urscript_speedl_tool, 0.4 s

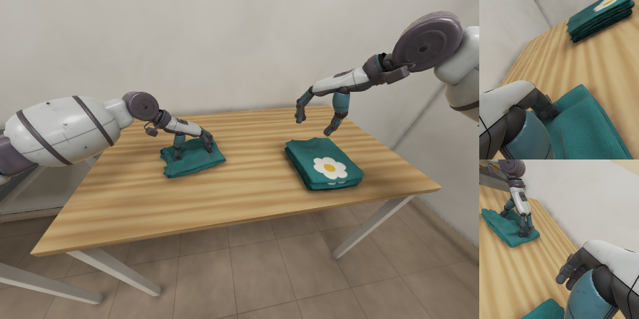R 230 250 445, -6 100 6, -70 -8 71, 70, tips 21 13 153, 30 103 154, 5 103 155. L -183 423 510, 1 100 1, -85 2 -53, 113, tips 22 8 152, 30 -119 156, 5 -131 154. Base. Head -10 42. Camera 1247, 0 67 74, 100 0 0

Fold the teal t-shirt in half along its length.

speedl(in_tool([0.000, 0.000, 0.000, 0.00, 0.00, 0.00]), a=5) # right
rq_move(104) # right
set_thumb([0.000, 0.000, 0.000]) # right
set_index([0.000, 0.000, 0.000]) # right
set_middle([0.000, 0.000, 0.000]) # right
speedl(in_tool([0.005, -0.001, 0.000, 0.00, 0.00, -0.03]), a=5) # left
rq_move(15) # left
set_thumb([0.000, 0.000, 0.000]) # left
set_index([0.000, 0.000, 0.000]) # left
set_middle([0.002, 0.004, 0.000]) # left
set_base([0.000, 0.000, 0.000])
set_head([0.00, 0.00])
